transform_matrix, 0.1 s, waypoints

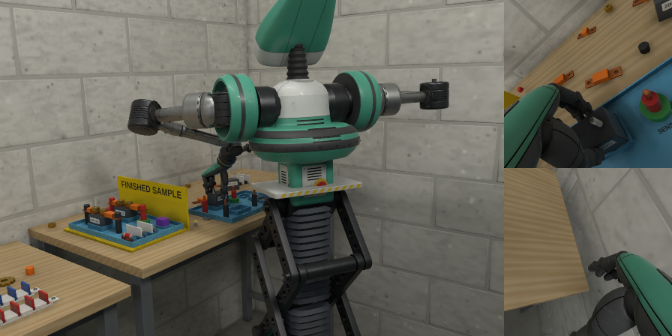R 417 -372 192, 0 0 -100, 98 -18 0, 96, tips 15 -12 123, 21 106 124, 4 106 125, -13 107 122, -28 104 102. L 371 158 57, 0 0 -100, -86 -50 0, 38, tips 15 -19 124, 24 -71 125, 6 -71 125, -10 -43 56, -22 -42 51. Base. Camera -1257 651 502, 91 -36 -20, -37 -93 -3
right matrix: 0.175 0.985 -0.003 0.417 0.985 -0.175 -0.001 -0.372 -0.002 -0.003 -1.000 0.192; gripper: 0.096; thumb: 0.015 -0.012 0.123; index: 0.021 0.106 0.124; middle: 0.004 0.106 0.125; ring: -0.013 0.107 0.122; little: -0.028 0.104 0.102
left matrix: 0.505 -0.863 -0.004 0.371 -0.863 -0.505 0.003 0.158 -0.004 0.002 -1.000 0.057; gripper: 0.038; thumb: 0.015 -0.019 0.124; index: 0.024 -0.071 0.125; middle: 0.006 -0.071 0.125; ring: -0.010 -0.043 0.056; little: -0.022 -0.042 0.051
base: 0.000 0.000 0.000

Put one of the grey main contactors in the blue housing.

right matrix: 0.172 0.985 -0.006 0.417 0.985 -0.172 -0.001 -0.372 -0.002 -0.006 -1.000 0.192
left matrix: 0.505 -0.863 -0.004 0.370 -0.863 -0.505 0.002 0.158 -0.004 0.002 -1.000 0.050; gripper: 0.023; thumb: 0.019 -0.057 0.111; index: 0.021 -0.052 0.120; middle: 0.005 -0.053 0.118; little: -0.021 -0.041 0.052
base: 0.000 0.000 -0.001
